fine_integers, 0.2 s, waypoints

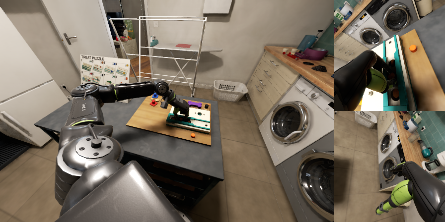R 385 -305 345, 0 0 -100, 100 0 0, 96, tips 15 -12 123, 21 106 124, 4 106 125, -13 107 122, -28 104 102. L 451 314 53, 3 -2 -100, -70 72 -4, 8, tips 15 -30 124, 15 -61 125, 7 -45 63, -10 -42 56, -22 -42 51. Base. Head 45 42. Camera 80 60 508, 53 53 -67, 71 -71 0
38493,-30470,34513,-22208,-22201,3,9600,1493,-1202,12307,2112,10564,12424,394,10633,12532,-1256,10668,12163,-2816,10436,10223,45081,31404,5323,-11736,28941,-529,785,1519,-3034,12393,1541,-6112,12537,660,-4527,6265,-1000,-4238,5599,-2194,-4200,5061,0,0,0,7848,7326

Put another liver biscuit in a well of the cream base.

38514,-30472,34498,-22204,-22202,-10,9600,1492,-1200,12307,2112,10562,12425,393,10631,12533,-1256,10666,12164,-2816,10434,10224,45093,31455,5260,-11811,28913,-504,1202,1521,-2643,12390,1540,-6523,12538,652,-4454,6345,-1011,-4257,5588,-2158,-4202,5047,-34,15,-9,7832,7331
